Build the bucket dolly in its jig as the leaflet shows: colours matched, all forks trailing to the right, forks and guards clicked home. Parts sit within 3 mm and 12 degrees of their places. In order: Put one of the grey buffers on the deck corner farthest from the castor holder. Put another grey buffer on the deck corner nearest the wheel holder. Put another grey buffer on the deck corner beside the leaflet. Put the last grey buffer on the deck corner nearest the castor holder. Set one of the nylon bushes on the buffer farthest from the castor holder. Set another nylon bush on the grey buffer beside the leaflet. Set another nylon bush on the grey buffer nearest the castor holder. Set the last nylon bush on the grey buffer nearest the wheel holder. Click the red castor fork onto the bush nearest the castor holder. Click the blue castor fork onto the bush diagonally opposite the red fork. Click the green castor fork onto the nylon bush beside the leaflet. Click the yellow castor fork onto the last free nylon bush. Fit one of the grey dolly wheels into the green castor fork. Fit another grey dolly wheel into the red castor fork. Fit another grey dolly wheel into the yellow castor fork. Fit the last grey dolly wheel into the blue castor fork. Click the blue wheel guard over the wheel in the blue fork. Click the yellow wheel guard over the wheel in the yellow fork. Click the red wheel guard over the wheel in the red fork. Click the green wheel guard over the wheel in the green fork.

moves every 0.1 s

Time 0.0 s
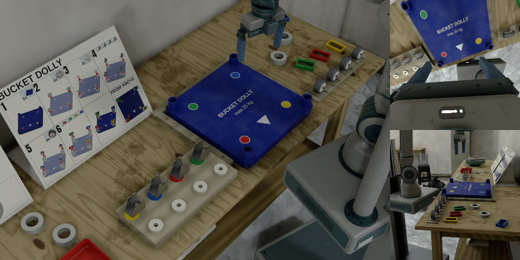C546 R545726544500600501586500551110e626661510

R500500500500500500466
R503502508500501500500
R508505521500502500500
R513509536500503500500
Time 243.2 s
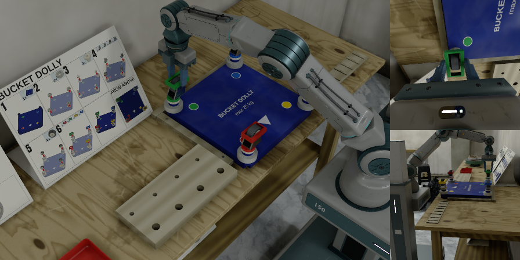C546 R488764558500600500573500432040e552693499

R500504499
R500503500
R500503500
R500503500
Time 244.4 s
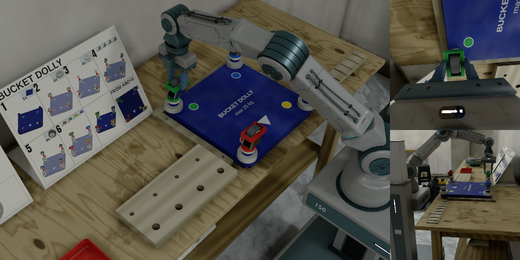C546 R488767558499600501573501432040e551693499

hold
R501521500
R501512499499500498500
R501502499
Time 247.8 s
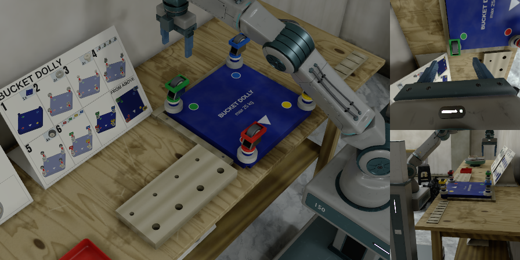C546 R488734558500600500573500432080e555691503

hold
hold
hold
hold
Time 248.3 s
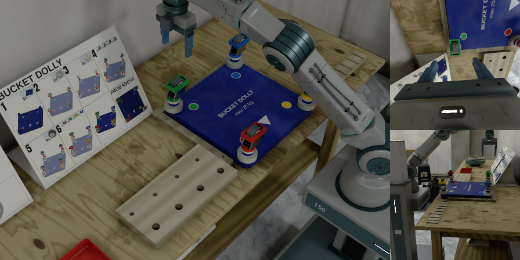C546 R488734558500600500573500432080e555691503

done
